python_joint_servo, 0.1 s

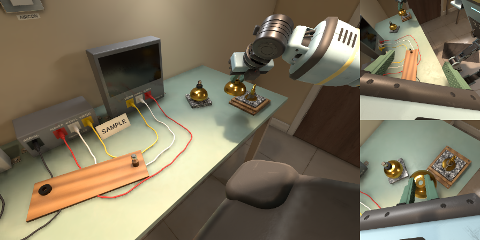R joints 127 100 -79 120 63 -84 -119, 440 -592 951, 47 -41 -78, -66 -75 0, 22. L joints 100 32 -27 106 115 -91 126, 453 90 1083, -17 -85 -51, -81 41 -42, 110. Torso joints 307. Base. Camera 204 -61 1218, 54 -55 -64, -72 -70 0
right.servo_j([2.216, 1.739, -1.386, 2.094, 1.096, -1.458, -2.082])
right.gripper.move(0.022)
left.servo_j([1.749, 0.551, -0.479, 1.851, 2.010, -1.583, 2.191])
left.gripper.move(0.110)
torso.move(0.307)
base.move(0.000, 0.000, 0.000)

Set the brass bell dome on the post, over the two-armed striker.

right.servo_j([2.256, 1.783, -1.428, 1.960, 1.087, -1.413, -2.192])
right.gripper.move(0.000)
left.servo_j([1.747, 0.552, -0.479, 1.850, 2.009, -1.583, 2.190])
